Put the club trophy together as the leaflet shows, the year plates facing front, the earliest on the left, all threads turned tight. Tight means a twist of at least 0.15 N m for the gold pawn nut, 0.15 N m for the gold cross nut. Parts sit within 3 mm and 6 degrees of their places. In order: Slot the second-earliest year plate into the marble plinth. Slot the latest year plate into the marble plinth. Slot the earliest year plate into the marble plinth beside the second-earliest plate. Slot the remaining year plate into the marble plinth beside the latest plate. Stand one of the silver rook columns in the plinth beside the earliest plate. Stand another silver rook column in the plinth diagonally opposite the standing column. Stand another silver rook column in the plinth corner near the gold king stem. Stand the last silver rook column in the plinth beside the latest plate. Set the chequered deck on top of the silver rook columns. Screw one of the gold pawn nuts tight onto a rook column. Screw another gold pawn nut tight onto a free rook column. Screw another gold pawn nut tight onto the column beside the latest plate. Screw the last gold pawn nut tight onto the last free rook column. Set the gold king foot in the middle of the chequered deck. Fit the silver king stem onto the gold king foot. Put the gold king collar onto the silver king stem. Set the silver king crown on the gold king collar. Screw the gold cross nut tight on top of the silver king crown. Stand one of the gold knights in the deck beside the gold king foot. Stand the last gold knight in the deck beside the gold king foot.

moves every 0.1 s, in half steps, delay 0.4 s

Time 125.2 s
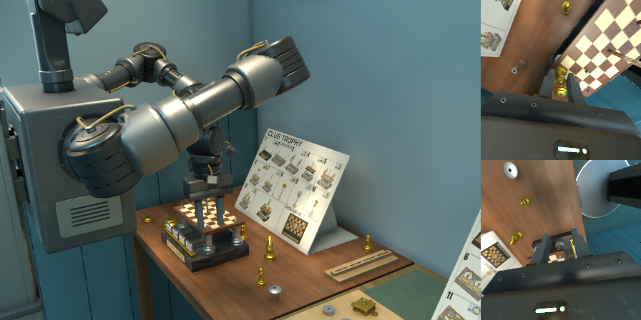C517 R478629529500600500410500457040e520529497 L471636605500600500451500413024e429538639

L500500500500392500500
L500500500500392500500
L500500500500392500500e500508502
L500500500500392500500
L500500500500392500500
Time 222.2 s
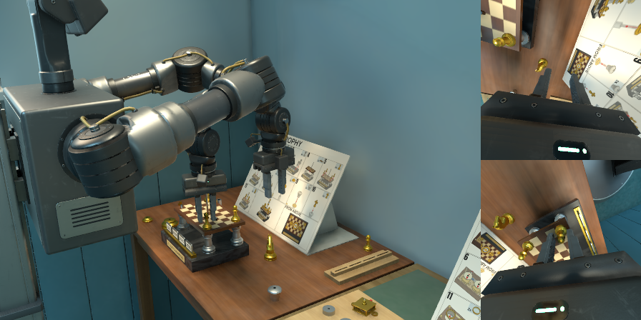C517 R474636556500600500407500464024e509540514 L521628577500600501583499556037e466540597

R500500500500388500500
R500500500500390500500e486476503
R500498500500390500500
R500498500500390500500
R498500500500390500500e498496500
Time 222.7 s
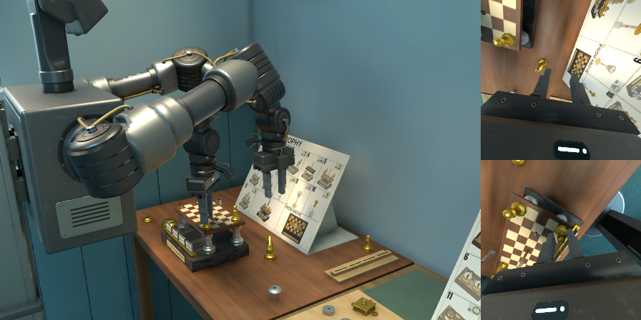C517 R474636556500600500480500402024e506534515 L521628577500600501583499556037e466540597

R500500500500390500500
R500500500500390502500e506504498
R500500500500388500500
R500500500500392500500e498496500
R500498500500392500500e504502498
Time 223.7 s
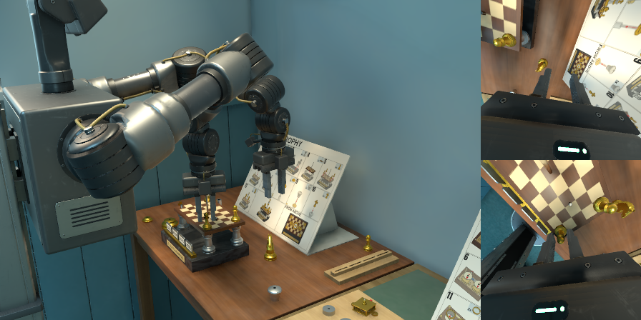C517 R474636556500600500598500522024e503529516 L521628577500600501583499556037e466540597

R500500498500390500500
R502500500500394500476e506506498
R500500500500412500500
R500500500500440500500
R500500500500486500500
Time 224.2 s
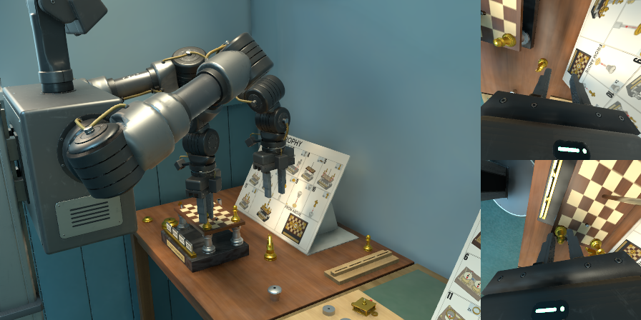C517 R473636555500600500534500594024e503529516 L521628577500600501583499556037e466540597

R500500500500532500500
R500500500500572500500
R500500500500594500500
R500500500500606500500
R500500500500606500500
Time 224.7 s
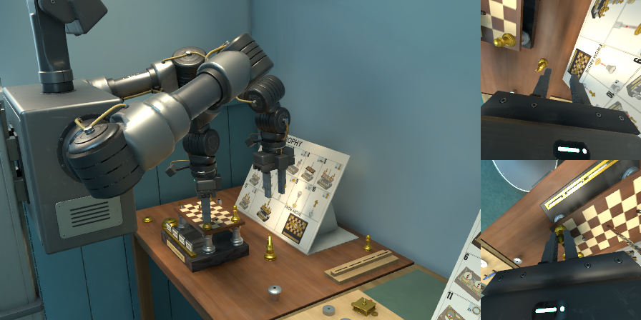C517 R474636555500600500486500599013e503529516 L521628577500600501583499556037e466540597

R500500500500606500500
R500500502500608500500
R500500502500608500500
R500500502500606500500
R500500502500606500500e508518498
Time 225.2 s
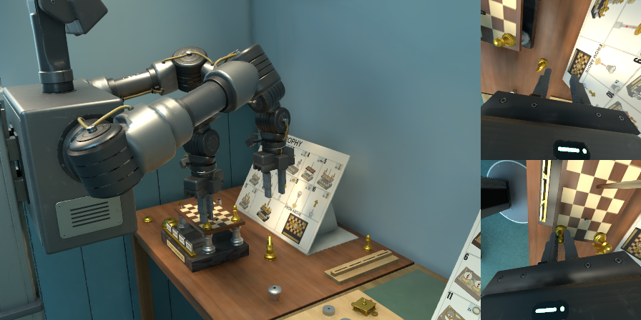C517 R474636555500600500566500575013e507534515 L521628577500600501583499556037e466540597

R500500502500606500500
R500500502500608500500
R500500502500608500500e506514498
R500500502500606500500e498494500
R500500502500606500500
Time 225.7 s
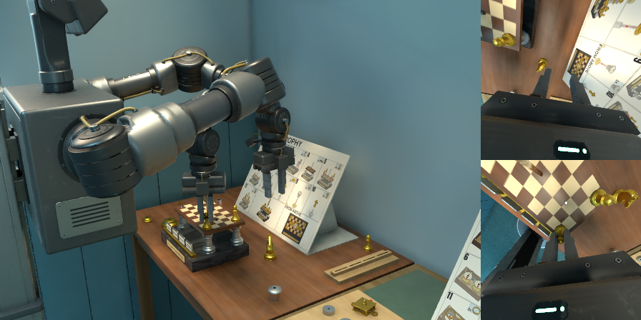C517 R474636555500600500599500488013e510540514 L521628576500600501583499556037e466540597

R500500500500606498500e502504500
R500500500500606498500e494494504
R500500500500606500500
R500500500500608500500e500502500
R500500500500608500500e496494502
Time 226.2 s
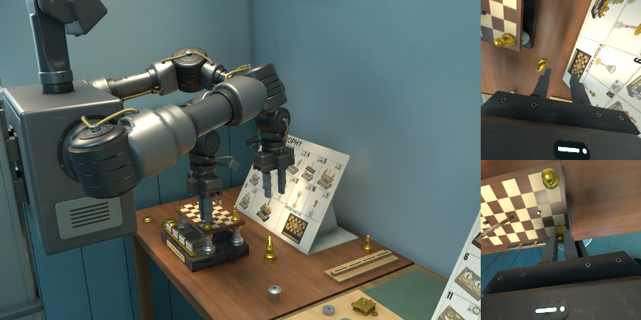C517 R474636555500600500546500411013e511543513 L521628576500600501583499556037e466540597

R500500500500606500500
R500500500500606500500e502508500
R500500500500606500500e498494500
R500500500500608500500
R500500500500606500500e502508500
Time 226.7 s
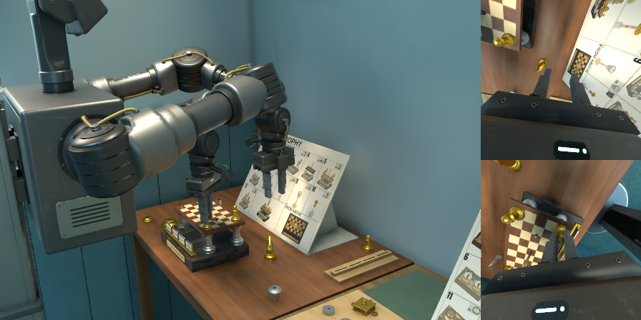C517 R474636555500600500452500412013e510543514 L521628576500600501583499556037e466540597

R500500500500606500500e500496500
R500500500500600500500e496492502
R500500500500566500500
hold
hold
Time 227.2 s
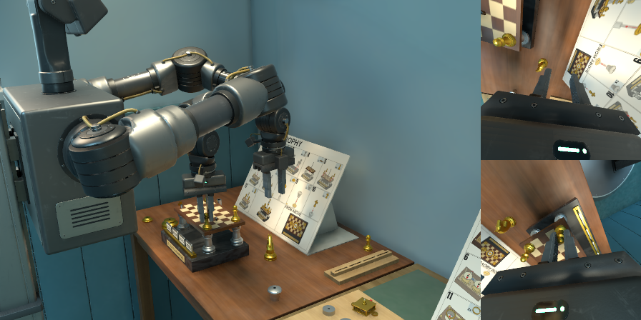C517 R474636555500600500401500489013e511544514 L521628577500600501583499556037e466540597

hold
R500502500500476500523
R500504500500450500500
R500504500500424500500
R500504500500408500500e492480502
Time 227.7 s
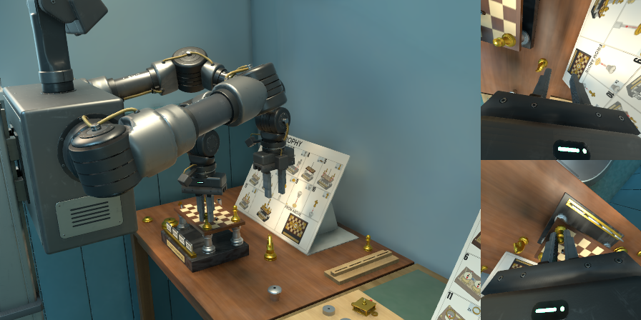C517 R474636555500600500404500526013e510543514 L521628577500600501583499556037e466540597

R500502500500400500500
R500502500500398500500
R500502500500398500500
R500504500500398500500e488478505
R498504500500400500500
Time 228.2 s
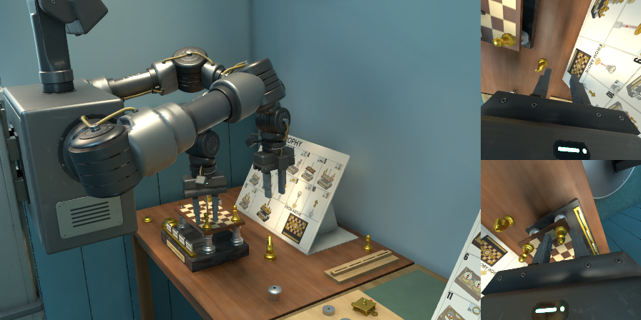C517 R474637556500600500405500468036e509541514 L521628577500600501583499556037e466540597

R498502500500400500500
R500502498500400500500
R500502500500396500500e484476505
R500502500500398500500
R500502500500402500500e494492502
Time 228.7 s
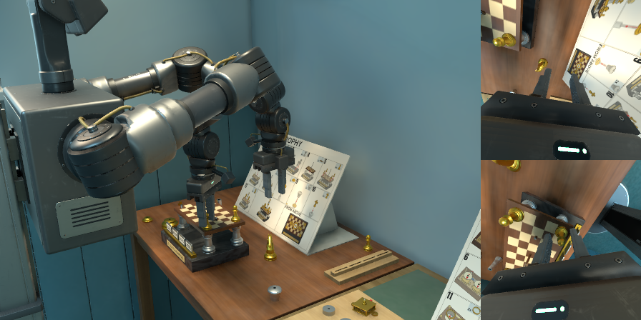C517 R474638556500600500468500405036e506536515 L521628577500600501583499556037e466540597

R500502500500410500500e502504500
R500506500500426500500
R500512498500456500500
R500514498
R500510500
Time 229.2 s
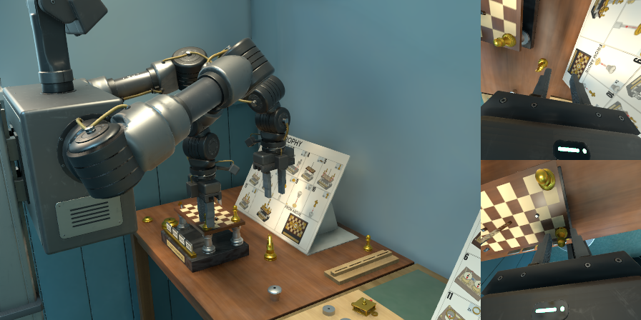C517 R474639556500600500556500417036e503531516 L521628577500600501583499556037e466540597

R500504502
hold
R500500500500500500492
hold
hold
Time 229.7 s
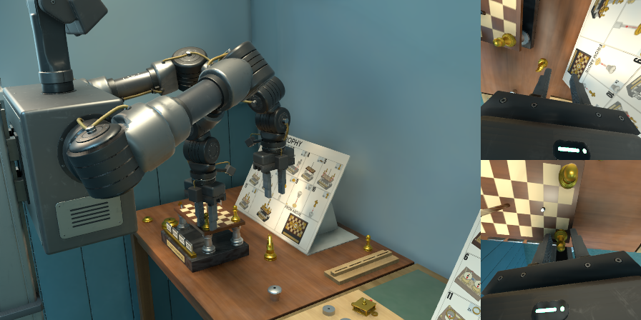C517 R474642556500600500576500434036e503533517 L521628577500600501583499556037e466540597

hold
R500500500500500500492
hold
R498500500500500500492
hold
R498500500500504500500
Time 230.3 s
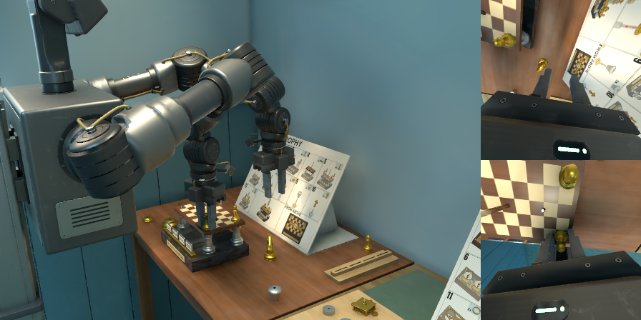C517 R474642556500600500576500435028e503533517 L521628577500600501583499556037e466540597

R498500500500526500500
R500500500500556500500
R500500500500586500500
R500500500500604500500e514522495
R498500500500612500500
R498500500500614500500
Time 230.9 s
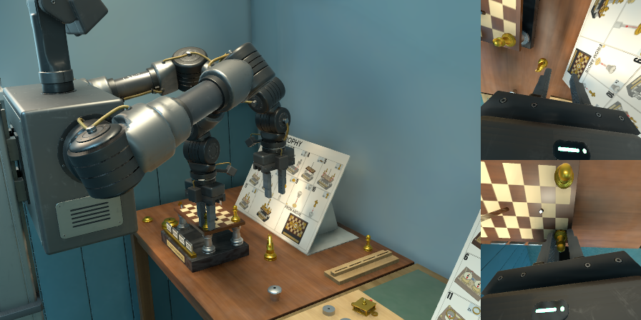C517 R474642555500600500567499426024e504534517 L521628577500600501583499556037e466540597

R500500502500612500500
R500500502500610500500e512522495
R500500500500596500500
R500500500500576498500
R500500500500544500500
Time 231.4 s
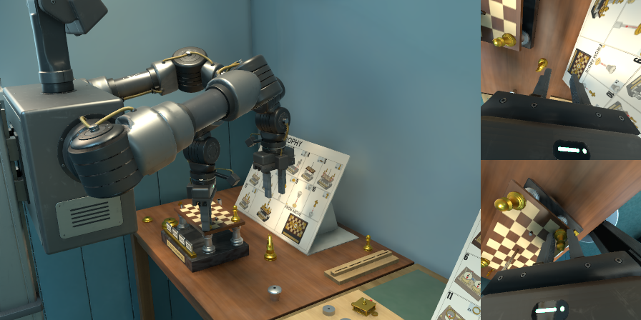C517 R473641555500600500481500402024e507540516 L521628576500600501583499556037e466540597

R500500500500516500500
hold
hold
R500500500500500500513
hold
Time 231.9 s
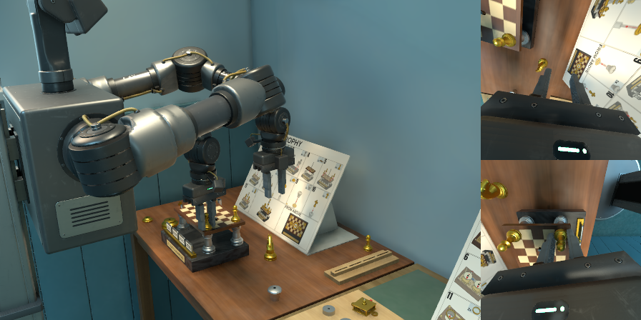C517 R474641555500600500426500433024e510545515 L521628577500600501583499556037e466540597

hold
hold
R500500500
hold
hold
R500484500 L500488500
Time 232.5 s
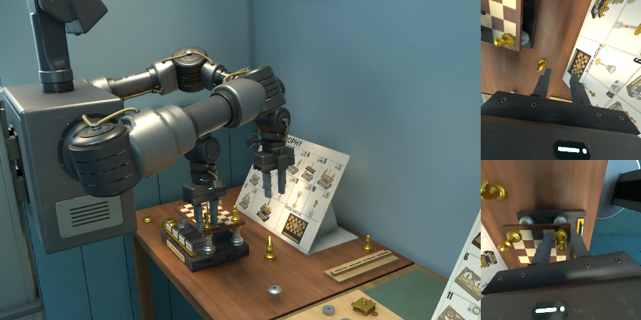C517 R474641555500600500426500433036e510545515 L521628577500600501583499556037e466540597

R500466500 L500470500
R500438500 L500444498e490454494
R498420498e495436484 L498424498e485436489
R498428498 L498408498e481424483
R498450500 L498402498e481424477
R500476500 L500404500e481432475
L500416502e483448477
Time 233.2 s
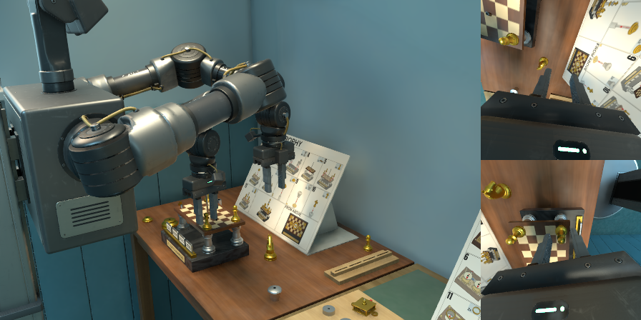C517 R474635556500600500426500433036e510540513 L521622577500600500583499556037e465536597

L500438500e487462481
L500460500e491472484
L500482500e496484490
hold
L500500500
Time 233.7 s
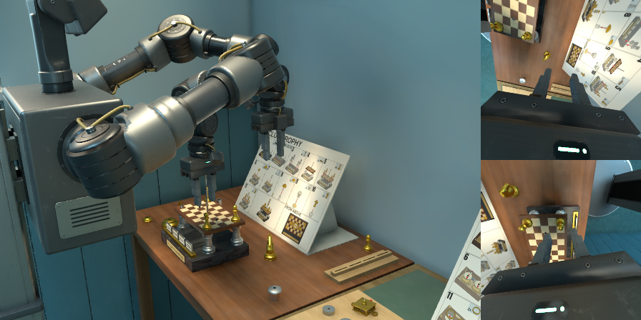C517 R473623555500600500426500433036e509531511 L521598576501600501583499556037e460518591

hold
hold
B500500505
B500500515
B499500527
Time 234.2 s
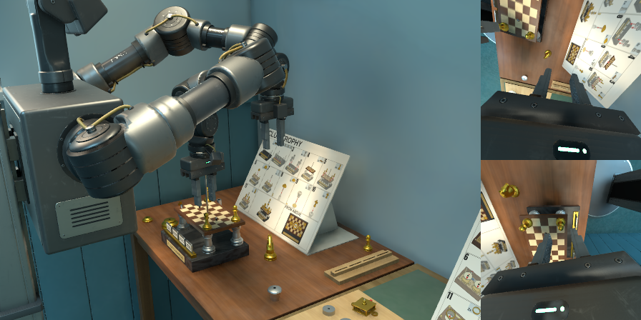C517 R474623555500600500426500433036e509531511 L521593576500600500583499556037e459514589

R498500504 L496500504 B499500538
B499500547
B499500555
R498500500 B499500562
L498500500 B499500568
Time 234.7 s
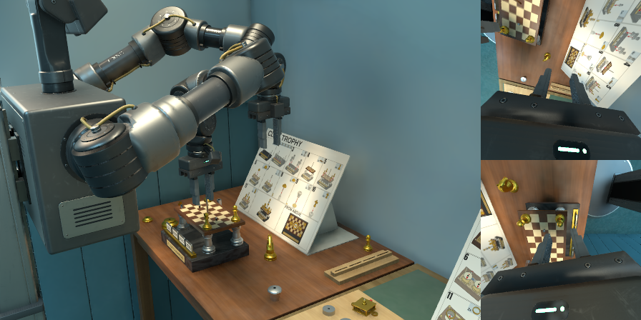C517 R471623558500600500428500430036e508531515 L518593581500600501581499559037e455514591

B499500574
L498498502 B498500579
B498500579
B498500581
B499500579
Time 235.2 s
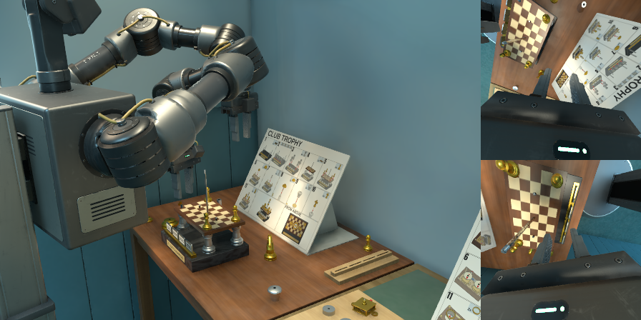C517 R453623574500600500447500415036e498531544 L492593607500600501564499577037e426514603

L500500498 B499500575
B499500571
B499500566
B499500560
B499500551
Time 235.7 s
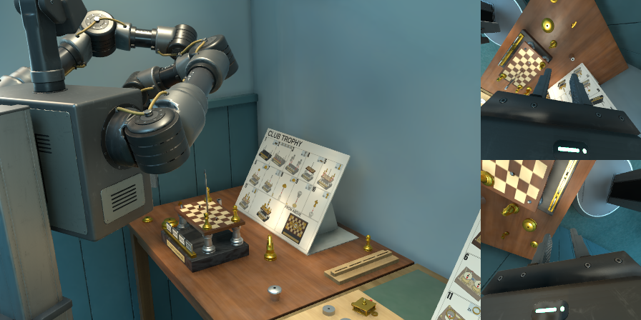C517 R429623585500600500472500404036e482531566 L458593628500600501541499591037e399514606

B499500542
L504500500 B499500533
B499500523
L504500498 B500500511
R504500500 L504500498
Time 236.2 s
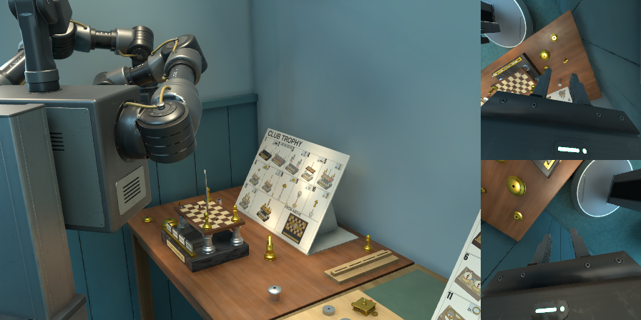C517 R406623590500600500495500400036e462531584 L424593638500600501519499598037e372514603

hold
hold
hold
L498498500
hold
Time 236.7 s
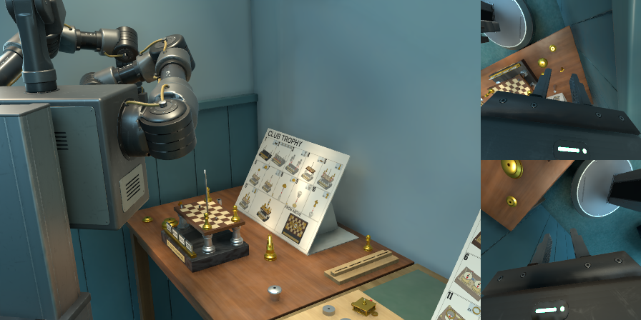C517 R399623590500600500503500400036e456531588 L414593640500600501511499599037e364514601

hold
R504500500
R516498499500506500500
R534496500500512502500
R558494501500520502500
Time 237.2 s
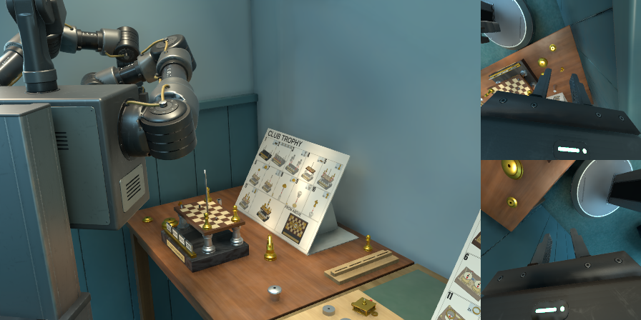C517 R399623590500600500502500400036e456531588 L414593640500600501511499599037e364514601

R580494502500528502500
R592494504500532502500
R590494502500532502500
R590492502500532502500e593494482
R588492502500532502500e595492476
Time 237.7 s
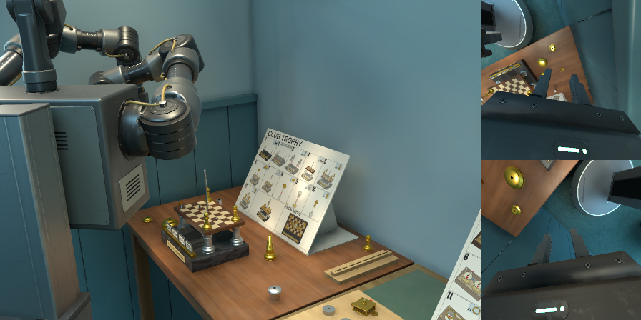C517 R406623590499600500494500400036e464531589 L414593640500600501511499599037e364514601

R590492504500532502500e595494470
R590494502500532502500
R592494502502532502500
R592494502502530502500
R590492504500530502500
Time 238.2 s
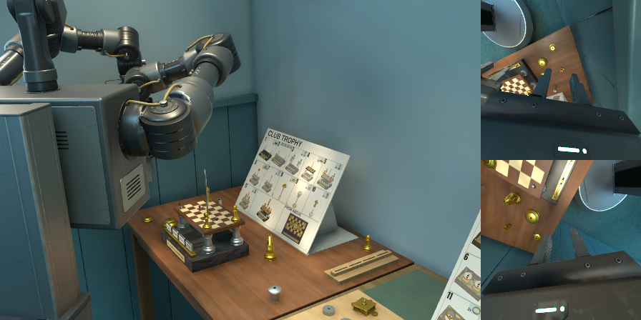C517 R430621591497600501465500406036e489530585 L414593640500600501511499599037e364514601

R588492504500530500500e576496451
R590494502502532500500e568478443
R590494502502530500500e563482441
R590494500502530502500e563494439
R590496498502532502500
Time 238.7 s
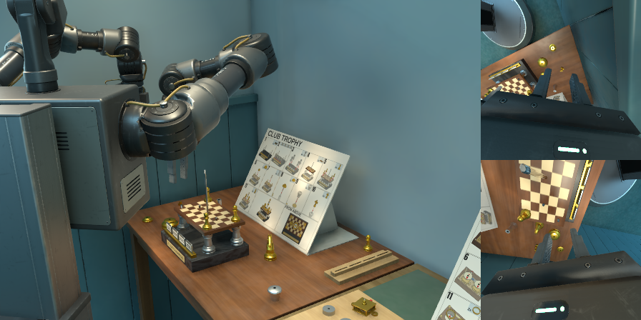C517 R454619592495600503441499420036e513531574 L414593640500600501511499599037e364514601

R590500494502532500500
R590504490502532500500
R589508482500532500500
R587512474500534500500
R583518468500534500500e545520432
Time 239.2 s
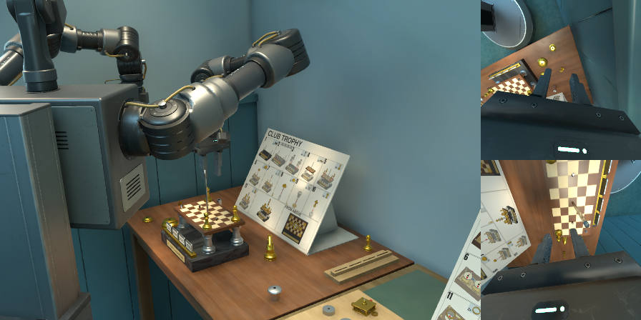C517 R480618592495600507418500442036e534530555 L414593640500600501511499599037e364514601

R580522462502534500500
R578522460502534500500
R576524459500532498500
R578526456500532498500
R578524456500532500500
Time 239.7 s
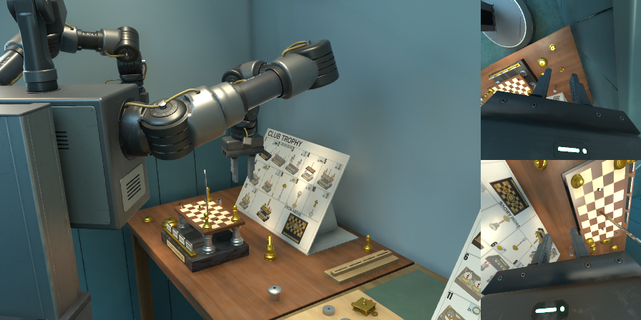C517 R501621587496600508406499466036e545535540 L414593640500600501511499599037e364514601

R578522458500534500500
R580522460500534500500
R580522462500530498500e515524433
R580520464500528498500
R581516468498526500500
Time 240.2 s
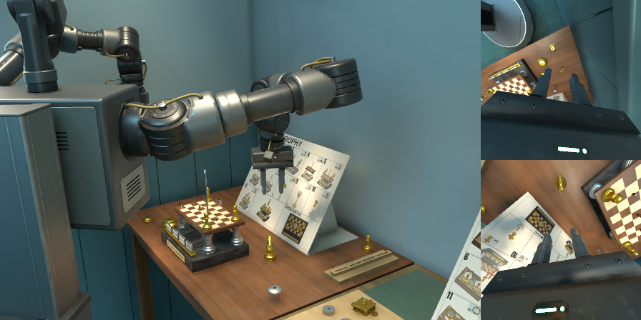C517 R521627576499600509400499495036e554544521 L414593640500600501511499599037e364514601

R585518468496524500500
R585516470496520500500
R587516472496520500500
R585514476496522500500
R585516480496522500500
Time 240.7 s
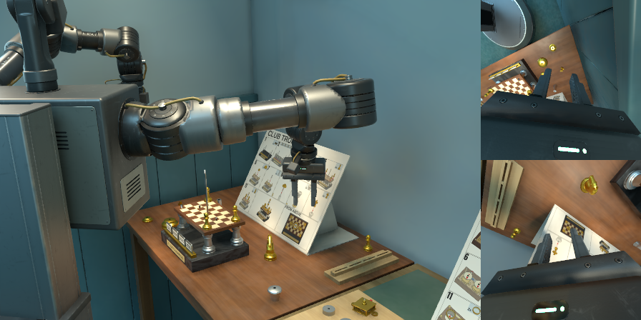C517 R543633566501600509403499523036e558551504 L414593640500600501511499599037e364514601

R584522492496522500500
R584530506496520500500
R577536523494510500500e495488568
R566538533494502500500
R548530536496498500500
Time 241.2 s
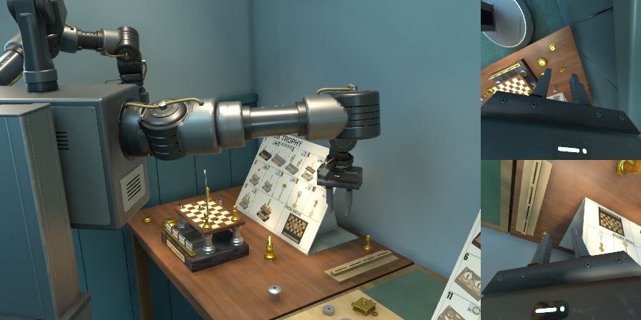C517 R565637559501600505409499541036e558555498 L414593640500600501511499599037e364514601

R529524529
R513512517
hold
hold
hold
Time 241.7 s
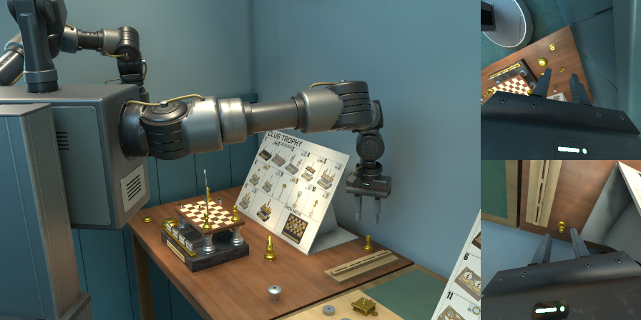C517 R584646564500600500413500549036e557554514 L414593640500600501511499599037e364514601

hold
hold
hold
hold
R498516500
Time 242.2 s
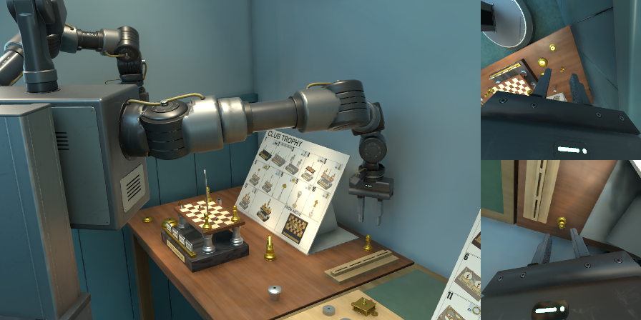C517 R586647566500600500413500549036e556554517 L414593640500600501511499599037e364514601

R496536502e498524508
R498556502e499538512
R500564500
R500554498
R498534500500500500500
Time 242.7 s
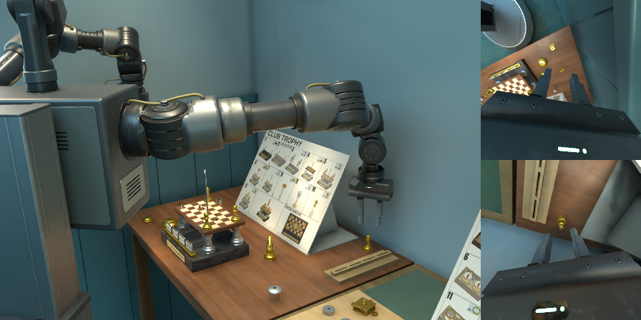C517 R585650566500600500413500549036e556555518 L414593640500600501511499599037e364514601

R498514500
hold
hold
R500500500500500500463
hold
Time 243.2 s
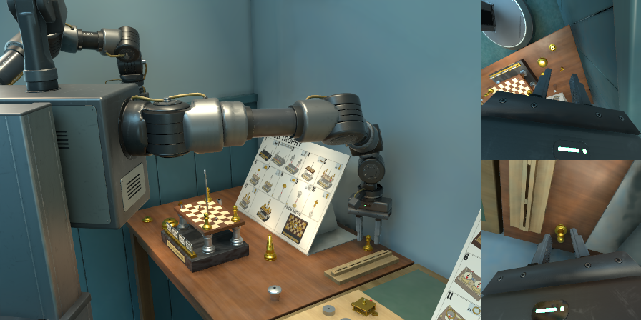C517 R585662566500600500413500549036e555563521 L414593640500600501511499599037e364514601

hold
hold
hold
hold
R500496500
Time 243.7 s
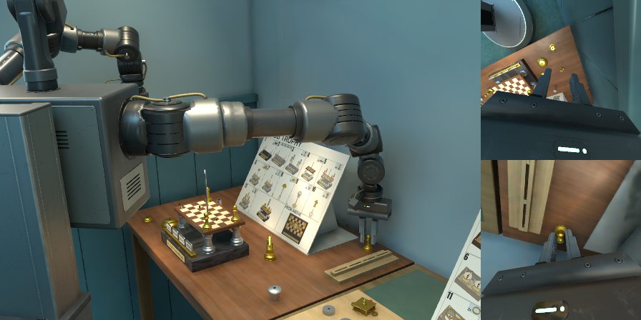C517 R585663566500600500413500549013e555563521 L414593640500600501511499599037e364514601

R500484498
R496470494
R481458475494496502500
R464452454490490504500
R446454446490490504500
R432458451494494504500
R422464467498498502500
